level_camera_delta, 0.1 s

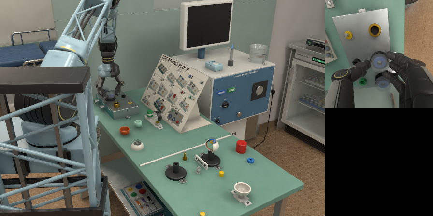R -283 698 1585, -1 100 1, -95 -1 -32, 47, tips 0 -34 176, 30 25 177, 0 37 178, -30 22 176. Base. Camera 790, 0 45 89, 100 0 0

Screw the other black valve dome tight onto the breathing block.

R498501498500551500485t500515496i500497499m500482496r500500500 B500500500
